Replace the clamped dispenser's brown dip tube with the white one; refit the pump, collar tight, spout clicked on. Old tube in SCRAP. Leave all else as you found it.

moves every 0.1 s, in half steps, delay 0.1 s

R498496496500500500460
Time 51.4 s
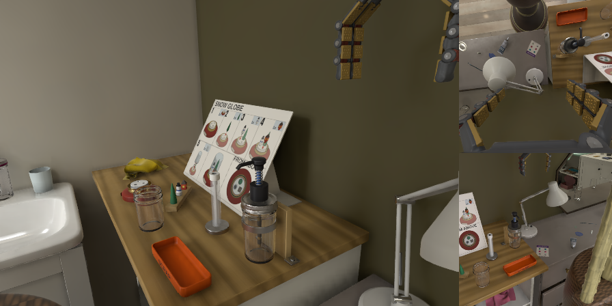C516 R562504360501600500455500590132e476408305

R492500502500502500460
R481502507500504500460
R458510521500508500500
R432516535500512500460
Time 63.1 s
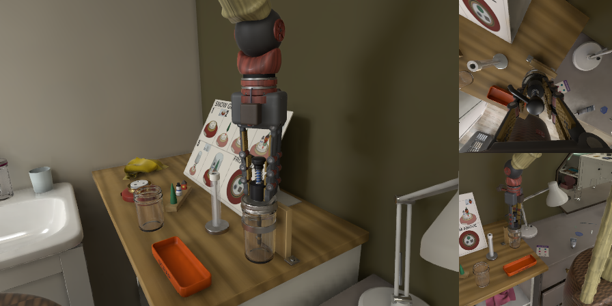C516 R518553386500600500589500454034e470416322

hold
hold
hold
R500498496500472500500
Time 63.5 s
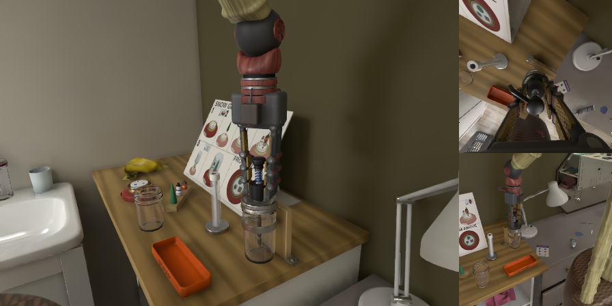C516 R518553386500600500589500454033e470416322

R500496496500442500500
R500496496502410501500
R500496496502392501500
R500496496502380501500
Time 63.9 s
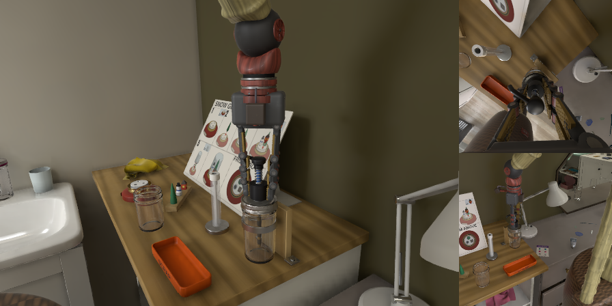C516 R518553386500600500599500486033e470416321

R502496497502378501500
R502496497502376501500
R502496497501376503500
R504496498501376503500
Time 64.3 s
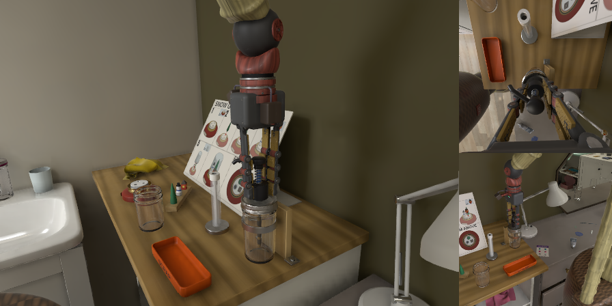C516 R518553386500600500578500563033e470416321

R504496498501378503500
R503496499502378501500
R504496500500378500500
R504496500500376500500
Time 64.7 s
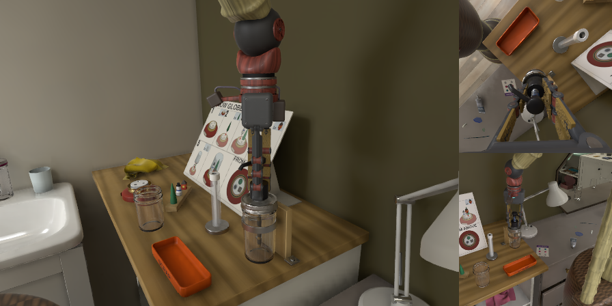C516 R518553386500600500505500600033e470416321

R504496500502376501500
R503496502502378501500
R503496502502378501500
R502496501503378499500
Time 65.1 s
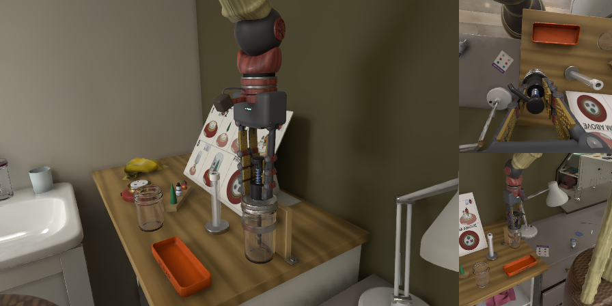C516 R518552386500600499429500571033e470417322

R502496501503376499500
R501496503503376502500
R501496503503376502500
R501496503503378502500
